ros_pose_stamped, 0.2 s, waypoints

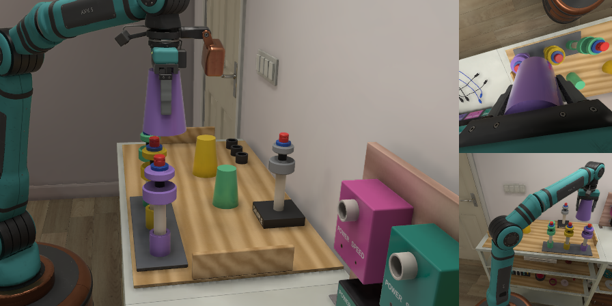R 696 -183 1167, 0 0 -100, -50 86 0, 82. Base. Camera 1163 -1150 1436, -29 90 -33, 95 32 4
pose: {position: {x: 0.6960, y: -0.1832, z: 1.1672}, orientation: {x: 0.260, y: -0.965, z: -0.002, w: 0.000}}
gripper: {position: 0.0821}
base: {forward: 0.0000, left: 0.0000, turn_left: 0.000}

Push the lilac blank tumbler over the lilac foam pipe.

pose: {position: {x: 0.7081, y: -0.2330, z: 1.1466}, orientation: {x: 0.260, y: -0.966, z: 0.001, w: 0.001}}
gripper: {position: 0.0740}
base: {forward: -0.0001, left: 0.0002, turn_left: 0.000}
